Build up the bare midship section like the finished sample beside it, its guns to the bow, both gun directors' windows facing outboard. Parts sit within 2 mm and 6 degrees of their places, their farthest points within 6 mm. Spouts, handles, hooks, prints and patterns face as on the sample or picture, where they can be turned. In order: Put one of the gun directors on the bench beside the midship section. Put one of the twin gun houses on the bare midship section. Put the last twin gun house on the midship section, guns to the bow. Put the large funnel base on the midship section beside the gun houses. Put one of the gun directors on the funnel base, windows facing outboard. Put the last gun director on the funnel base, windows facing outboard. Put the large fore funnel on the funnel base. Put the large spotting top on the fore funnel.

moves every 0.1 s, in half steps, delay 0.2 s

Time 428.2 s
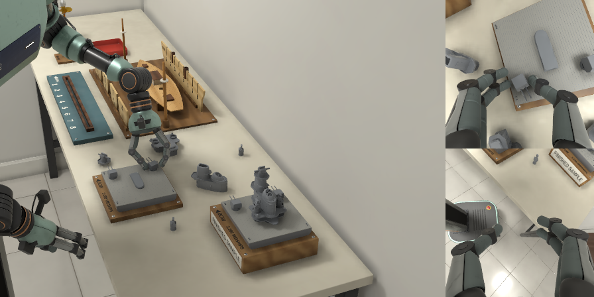C531 R414727522538579547591477465057t500462645i512537647m488537647e314668484 L449747639521588458402520493030t500522645i512473646m488477646e370671698

L498496500500476500500
L498498500500484500500
L500498500500492500500
hold
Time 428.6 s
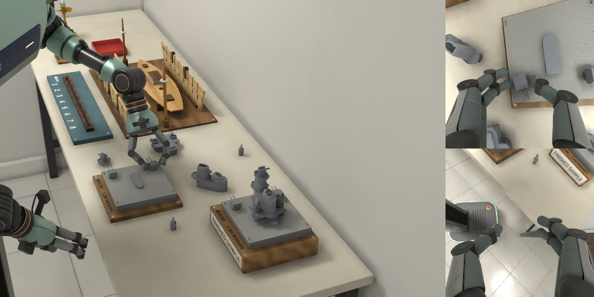C531 R414727522538579547591477465057t500462645i512537647m488537647e314668484 L449747639528588462405520477030t500522645i512473646m488477646e367671697

hold
Lt500493500m500510500
hold
hold
Lt500496500m500506500
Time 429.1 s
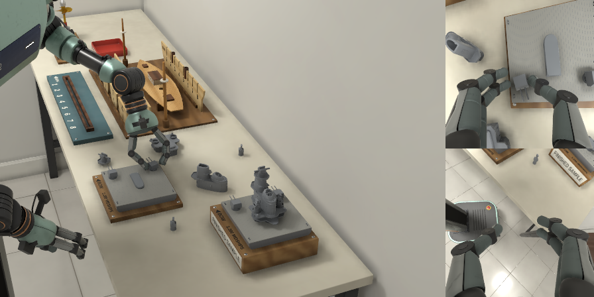C531 R414727522538579547591477465057t500462645i512537647m488537647e314668484 L449747639528588462405520476026t500520645i512473646m488481646e367671697

Lt500494499m500509499
Lt500493499m500512498
Lt500491498m500513497
Lt500490497m500516495
